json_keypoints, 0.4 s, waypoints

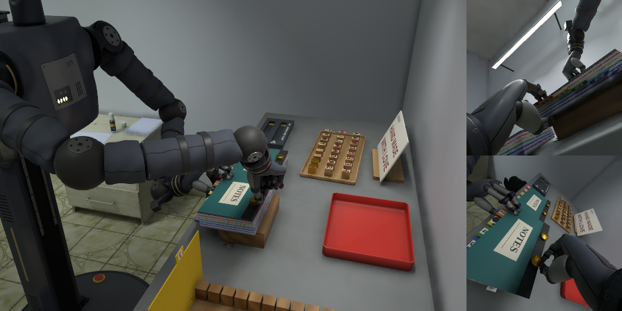R 629 2 888, 2 0 -100, 10 100 0, 0, tips 13 42 121, 16 58 125, 7 45 63, -10 42 56, -22 41 51. L 501 115 847, 98 2 -18, -18 -1 -98, 35, tips 15 -21 124, 24 -70 125, 7 -70 124, -11 -43 55, -22 -42 51. Base. Camera 846 -816 1433, -29 84 -45, 95 32 -2
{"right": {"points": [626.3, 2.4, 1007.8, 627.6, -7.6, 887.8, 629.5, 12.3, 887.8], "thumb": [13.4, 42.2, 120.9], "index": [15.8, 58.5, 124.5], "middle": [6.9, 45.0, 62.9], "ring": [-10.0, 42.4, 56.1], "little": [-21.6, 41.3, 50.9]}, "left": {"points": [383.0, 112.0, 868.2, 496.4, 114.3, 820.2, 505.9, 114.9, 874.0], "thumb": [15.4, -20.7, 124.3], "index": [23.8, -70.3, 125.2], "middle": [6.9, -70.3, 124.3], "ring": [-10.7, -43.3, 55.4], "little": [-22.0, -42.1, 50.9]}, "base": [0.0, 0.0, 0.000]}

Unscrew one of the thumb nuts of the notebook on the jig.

{"right": {"points": [624.4, 1.8, 1009.8, 625.1, -14.7, 889.8, 628.2, 18.0, 889.8], "thumb": [16.4, 26.1, 125.4], "index": [15.8, 63.6, 125.6], "middle": [5.9, 44.0, 70.9], "ring": [-10.3, 40.6, 63.3], "little": [-20.6, 39.2, 57.0]}, "left": {"points": [381.5, 111.3, 870.0, 495.5, 113.7, 827.8, 503.0, 114.2, 866.4], "thumb": [20.4, -67.6, 103.3], "index": [21.1, -49.0, 118.3], "middle": [5.2, -52.7, 117.8], "ring": [-10.0, -43.7, 54.9], "little": [-21.5, -42.1, 50.9]}, "base": [-0.1, 0.0, -0.001]}
